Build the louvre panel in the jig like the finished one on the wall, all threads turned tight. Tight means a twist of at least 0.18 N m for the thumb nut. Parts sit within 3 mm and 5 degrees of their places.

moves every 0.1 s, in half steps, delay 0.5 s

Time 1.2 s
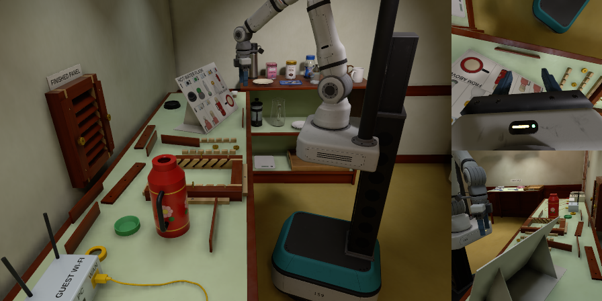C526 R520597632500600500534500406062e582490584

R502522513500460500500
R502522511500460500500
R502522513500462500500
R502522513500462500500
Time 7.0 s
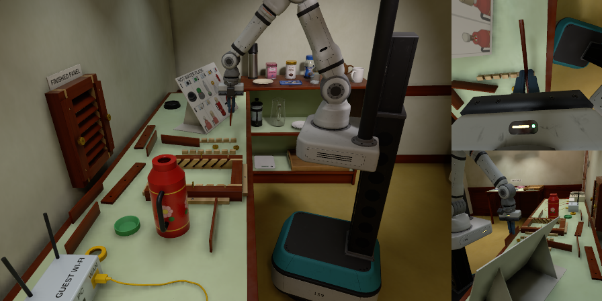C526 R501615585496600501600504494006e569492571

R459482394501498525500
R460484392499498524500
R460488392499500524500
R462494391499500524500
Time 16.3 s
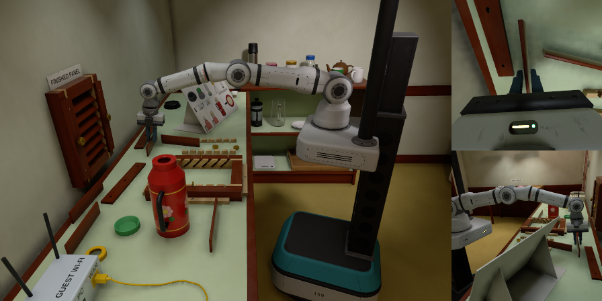C526 R413639567490599500599510499007e510567565

R504470499
R509442498500500502500
R518426483500500508500
R529430467501500515500
R543446445502502519500
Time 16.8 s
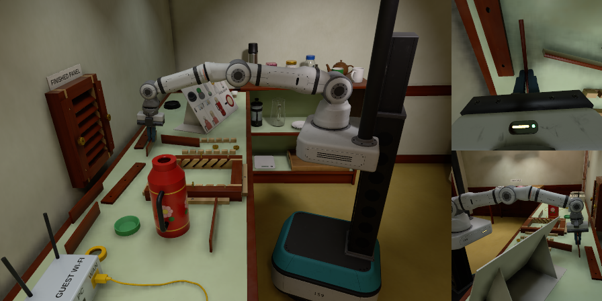C526 R413639567490599500599510499006e510567565

R557470428502502521500
R564488413500502520500
R563492406500502520500
R561490406500502520500
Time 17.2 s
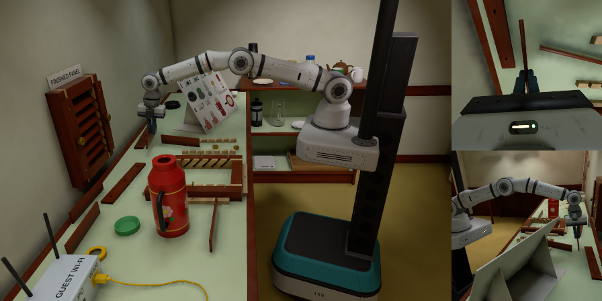C526 R417624562482598500598518499006e516547563

R559488406500502520500
R557486405500502520500
R556484403500500520500
R554484402500500520500
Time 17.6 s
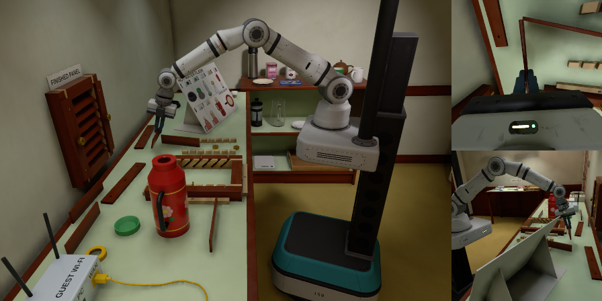C526 R428621546468595501595532498006e529524554

R554484402500502520500
R560488404500502520500
R565490409500502520500
R573496420500502520500
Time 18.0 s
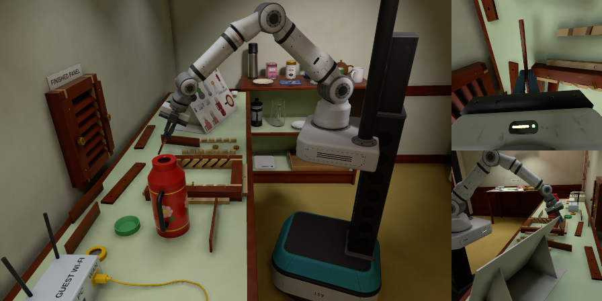C526 R442618523452587502587549497006e541513544

R582502433500502520500
R577526452500502520500
R561556471500502520500
R532568484499500516500
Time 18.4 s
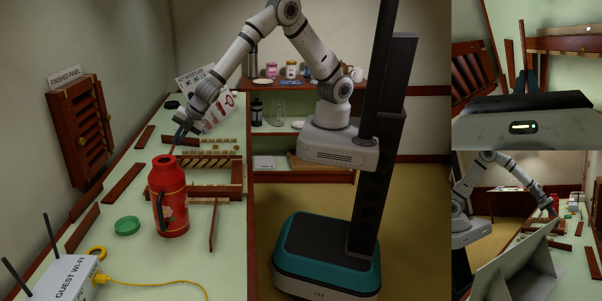C526 R453616505440580503580560497006e550508534

R505556493500500510500
R494534499
R494514501500500502500
hold
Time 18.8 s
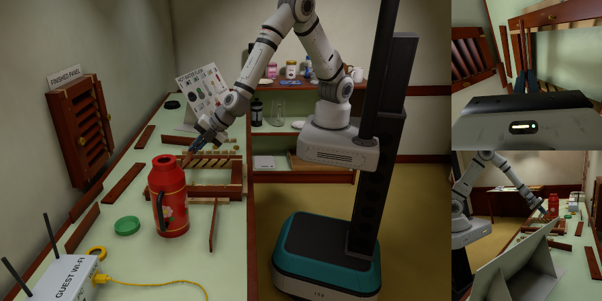C526 R469624493427569504568573496006e556508525

hold
hold
hold
hold
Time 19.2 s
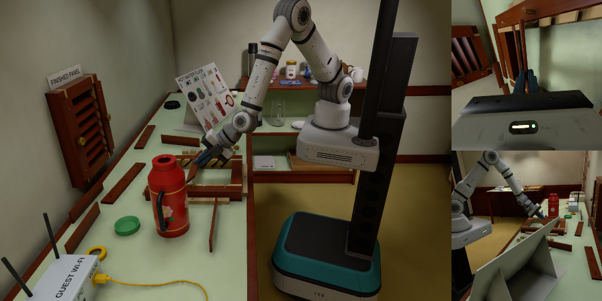C526 R469630493425566504566575496006e553513520

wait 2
R492506500
R482516500
R478522500
R478520500
R475522503
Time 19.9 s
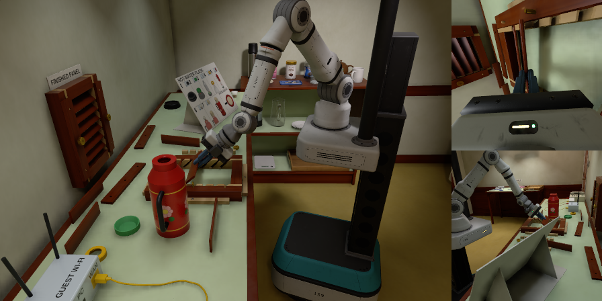C526 R468630493425566504566575496006e553513520

R469526502
R469526502
R475522501
R485512501
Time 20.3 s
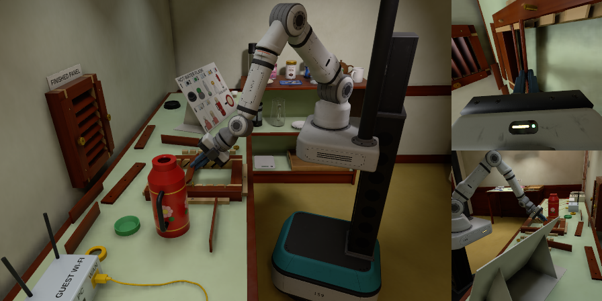C526 R464634493425566504566575496006e549517519

hold
hold
hold
hold
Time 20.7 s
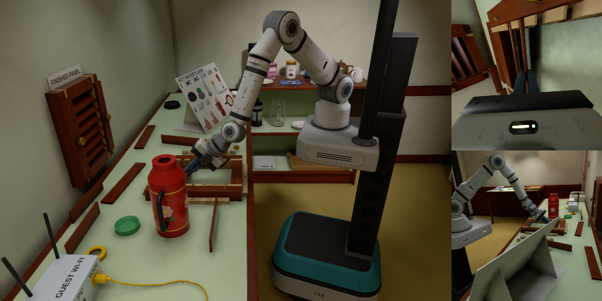C526 R458639493425566504566575496006e544522519

R500500500500502500510
R500500500500502500508
hold
hold
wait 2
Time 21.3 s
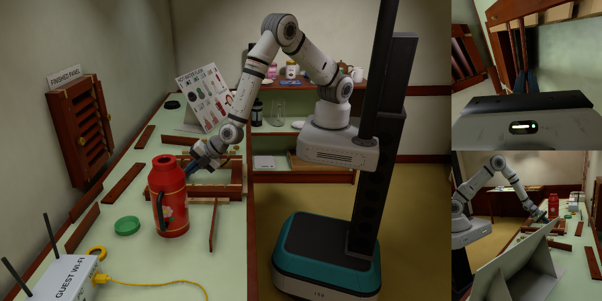C526 R457639493425566504566575496006e543523518

R516480499
R531456498
R533430490
R524418480500500500518
R524434450
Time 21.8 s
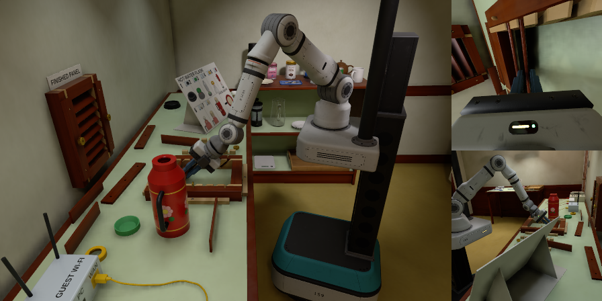C526 R457639493425566505566575495014e543523518

R531458423
R537480405501498494500
R539488404501498486500
R539492404499500475500
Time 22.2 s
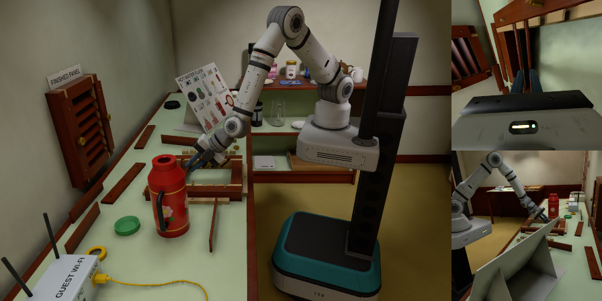C526 R463626491425566505566575495015e552514521

R542494402498500467500
R542494402497500465500
R543494404497500465500
R545496403497500463500
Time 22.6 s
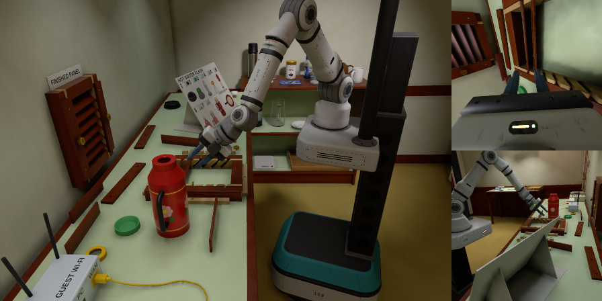C526 R470621476427568504568573496032e559512514

R545496403497500463500
R545500405497498465500
R539504414498498467500
R526514438499500475500
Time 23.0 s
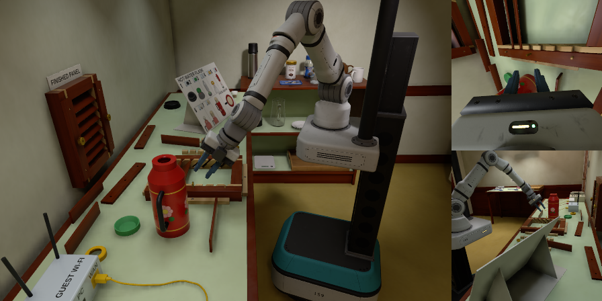C526 R479619455445583504583555495032e561516507

R513522466497500483500
R502516488498500491500
R498504498
hold
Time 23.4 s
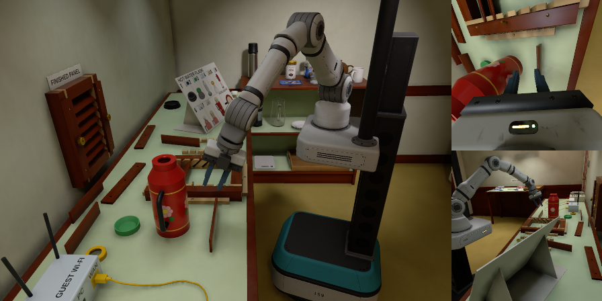C526 R488619434469595502595532495032e559527498

hold
hold
hold
hold
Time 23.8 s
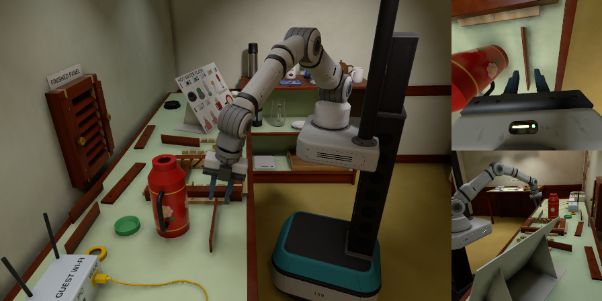C526 R491622427479598501598521495032e557532495

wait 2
R494524499500500500489
R487550495
R482564497
R484560497
R488550500
R492540500
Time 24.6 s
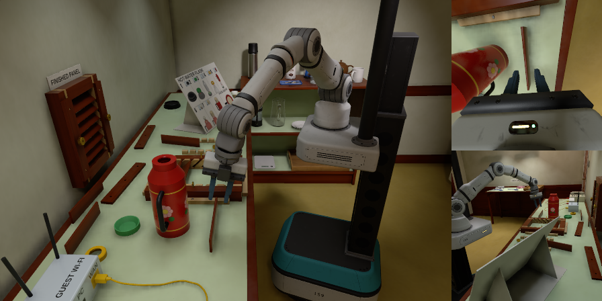C526 R490623427479598501598521494032e556533495

R496522499
R500506500
hold
R500498500500502498479
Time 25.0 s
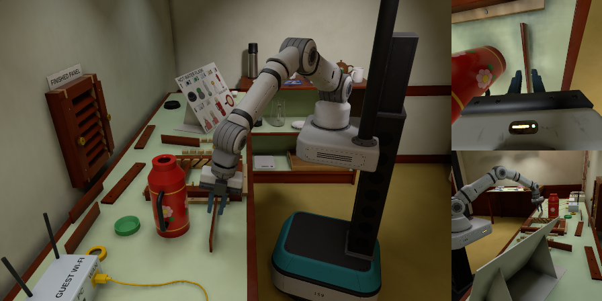C526 R487636427479598501598521494021e552542492

hold
R500500500500500500500
hold
hold
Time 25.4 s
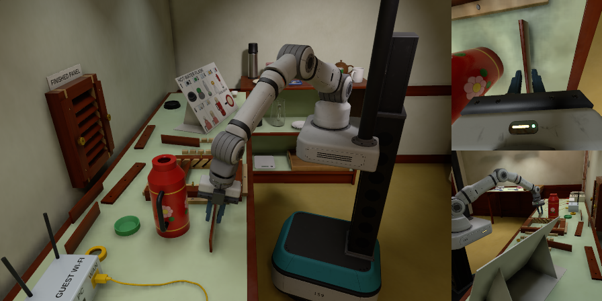C526 R486639427479598501598521494021e552543491

hold
hold
hold
R504476499
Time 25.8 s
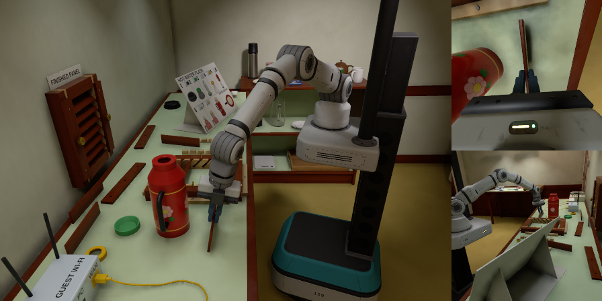C526 R486639427480598501598520494006e552544491

R510450502500500502500
R513428517500500510500
R509422536503500517500
R501442565502500523500
R493472590501500525500
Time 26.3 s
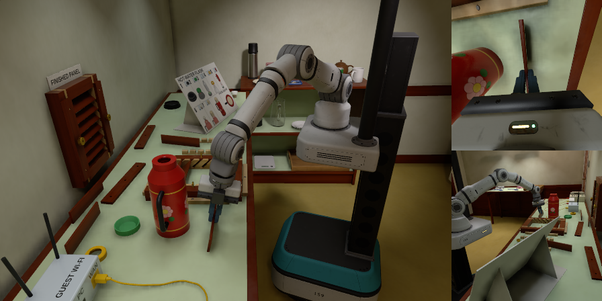C526 R487636427479598501598521494006e552543492

R488488604501500525500
R488492604504500523500
R488492602504500523500
R488492602501500525500
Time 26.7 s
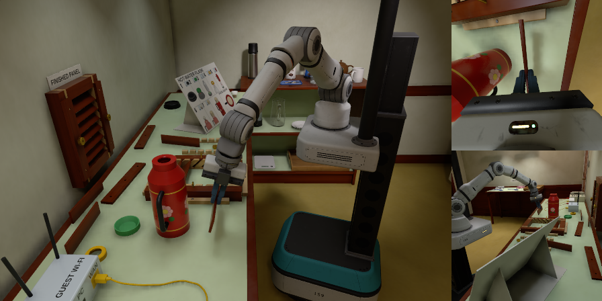C526 R488623437466594502594534494006e558527498

R488492604501500525500
R488492604503502525500
R486494603503502525500
R487500599502500523500
